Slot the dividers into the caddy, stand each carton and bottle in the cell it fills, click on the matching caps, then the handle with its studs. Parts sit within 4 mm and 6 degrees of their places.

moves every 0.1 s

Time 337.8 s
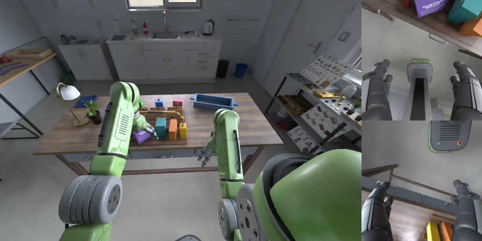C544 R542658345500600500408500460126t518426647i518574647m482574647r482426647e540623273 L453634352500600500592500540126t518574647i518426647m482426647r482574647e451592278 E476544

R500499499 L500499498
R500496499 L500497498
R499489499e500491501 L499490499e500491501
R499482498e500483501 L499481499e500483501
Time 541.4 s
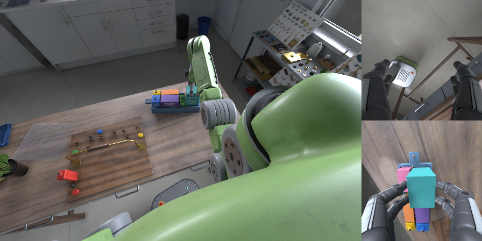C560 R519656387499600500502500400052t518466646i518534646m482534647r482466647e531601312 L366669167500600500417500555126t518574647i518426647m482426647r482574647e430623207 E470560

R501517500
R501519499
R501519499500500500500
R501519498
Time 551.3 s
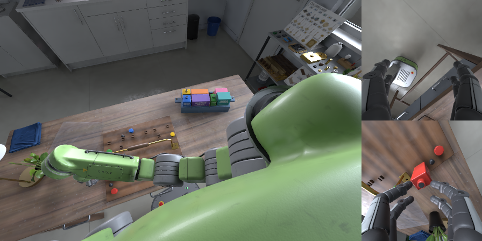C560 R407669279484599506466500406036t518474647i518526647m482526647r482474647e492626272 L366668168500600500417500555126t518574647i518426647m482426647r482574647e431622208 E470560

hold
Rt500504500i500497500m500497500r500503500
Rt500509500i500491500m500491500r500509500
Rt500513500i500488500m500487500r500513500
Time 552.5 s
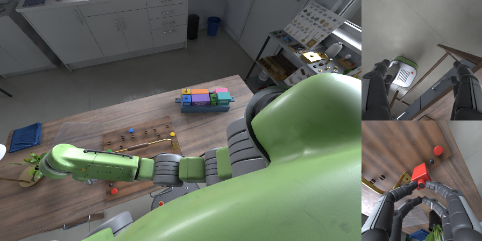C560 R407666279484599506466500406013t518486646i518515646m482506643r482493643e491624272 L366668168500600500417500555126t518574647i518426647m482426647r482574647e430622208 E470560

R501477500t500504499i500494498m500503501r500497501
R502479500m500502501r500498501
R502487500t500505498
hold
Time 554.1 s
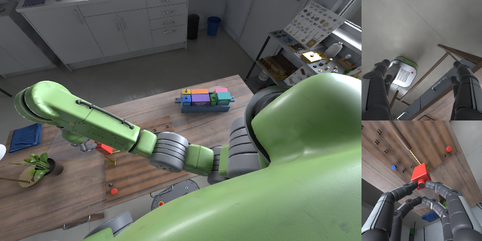C560 R418629304484599506465499406013t518486646i518515646m482506643r482494643e493604282 L366668168500600500417500555126t518574647i518426647m482426647r482574647e430622208 E470560

R527501548501501499500
R529502547
R530502545
R532502545501501500500e518494513 Le500501500
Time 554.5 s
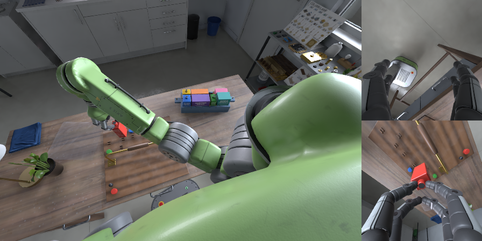C560 R430630324484599506464500407013t518486646i518515646m482506643r482494643e500604289 L366668168500600500417500555126t518574647i518426647m482426647r482574647e430622207 E470560

R534502545t500508497i500488495m500498499r500503499e516497513
R535502543t500507498i500490496m500499500r500501500e513501514
R536502542500501499500t500508497i500488495m500498499r500503499e512501514
R537501540t500509496i500487495m500496498r500504498e514497513 Le500500500
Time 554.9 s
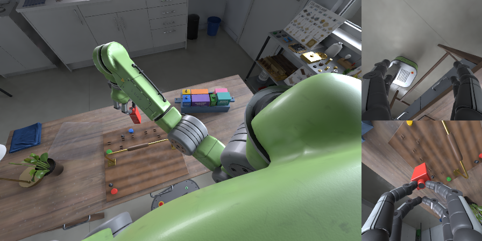C560 R444631343484599506463500407013t518486647i518515646m482507644r482493644e507604295 L366668168500600500417500555126t518574647i518426647m482426647r482574647e430623207 E470560

R539502539t500508497i500489496m500497499r500503499e514500514
R541502538501501499500t500505498i500493498m500501501r500499501e514502514
R541502537501502500500m500502501r500498501e514500514
R542502536t500506498i500492497m500500499r500500499e515497512 Le500501500
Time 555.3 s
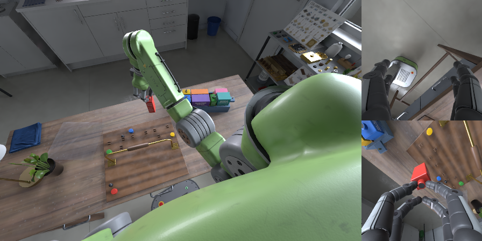C560 R461632360485599506462500408014t518486647i518515647m482508644r482492644e513604301 L366668168500600500417500555126t518574647i518426647m482426647r482574647e430623207 E470560

R544502534t500504498i500493497m500501500r500499500
R545501532501501499500
R546502531t500505498i500492497m500500501r500500501
R547502530t500507498i500491497m500498500r500502500
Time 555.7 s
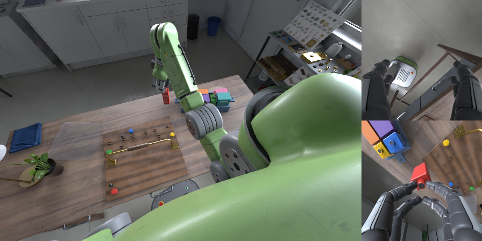C560 R480633374485599507461500408014t518485646i518515646m482508644r482492644e520603307 L366669168500600500417500555126t518574647i518426647m482426647r482574647e430624207 E470560

R548502528500501499500t500505498i500494498m500501500r500499500
R549501526t500506498i500493498m500500499r500500499
R549501525t500507498i500491497m500499499r500501499
R550502523501501500500t500505499i500494498m500501501r500499501
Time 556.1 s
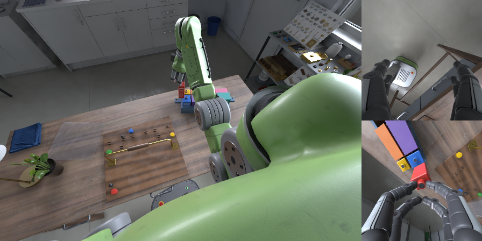C560 R501634386485599506460500408014t518486647i518515647m482508644r482492644e527601313 L366668168500600500417500555126t518574647i518426647m482426647r482574647e430624207 E470560

R551502522t500505498i500492497m500500501r500500501
R551502520501501499500t500504498i500493498m500501501r500499501
R552501519t500505498
R552502518500501499500t500506498i500491497m500498499r500502499
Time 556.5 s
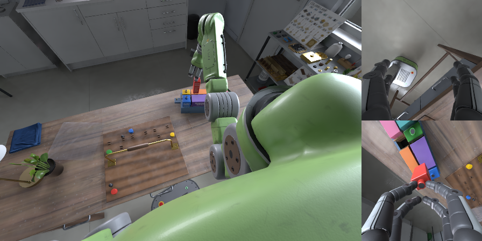C560 R523635395485599507459500409014t518486647i518515647m482509645r482491645e535599318 L366668167500600500417500555126t518574647i518426647m482426647r482574647e429624207 E470560

R551501516t500505498i500493497m500500499r500500499
R547501513t500506498i500491497m500499499r500501499
R541502510501501499500t500507497i500490496m500498499r500502499
R529504507t500508497i500489496m500497499r500503499
